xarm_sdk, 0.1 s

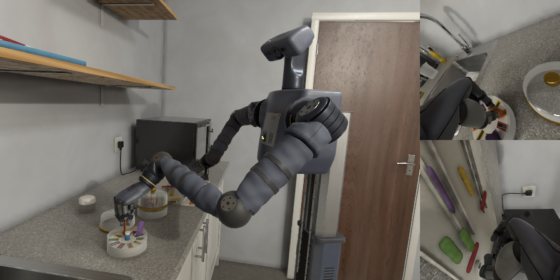R 312 -517 55, -19 -65 -74, 94 -33 5, 15, tips 17 26 106, 17 68 108, 6 44 74, -10 40 66, -21 39 60. L 601 35 73, 6 2 -100, -92 -39 -6, 0, tips 15 -37 125, 16 -54 126, 6 -44 65, -10 -42 58, -22 -41 53. Base. Camera 491 897 463, -17 -98 -13, -98 17 5
right.set_servo_cartesian([312.0, -517.0, 55.3, 176.4, 42.1, 68.5])
right.set_gripper_position(135)
right.move_thumb(16.9, 25.7, 105.9)
right.move_index(17.0, 68.4, 107.7)
right.move_middle(6.5, 43.6, 74.3)
right.move_ring(-9.8, 39.8, 65.8)
right.move_little(-21.3, 39.3, 59.7)
left.set_servo_cartesian([600.9, 34.7, 72.7, -176.5, -0.5, -67.3])
left.set_gripper_position(0)
left.move_thumb(15.0, -37.4, 124.9)
left.move_index(16.2, -53.9, 126.0)
left.move_middle(6.4, -43.9, 65.3)
left.move_ring(-9.9, -42.3, 57.8)
left.move_little(-21.8, -41.4, 53.1)
base.move(0.0, 0.0, 0.0)

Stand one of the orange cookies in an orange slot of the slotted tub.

right.set_servo_cartesian([312.1, -517.0, 55.3, 176.4, 42.2, 68.4])
right.set_gripper_position(137)
right.move_index(16.8, 68.4, 107.7)
right.move_middle(6.5, 43.6, 74.4)
right.move_ring(-9.9, 39.2, 65.1)
right.move_little(-21.1, 39.2, 59.8)
left.set_servo_cartesian([600.8, 34.8, 72.8, -176.5, -0.5, -67.3])
left.move_thumb(15.0, -34.4, 124.9)
left.move_index(16.2, -56.9, 126.0)
left.move_middle(6.3, -43.9, 65.2)
left.move_ring(-9.9, -42.4, 57.5)
left.move_little(-21.2, -40.6, 53.9)
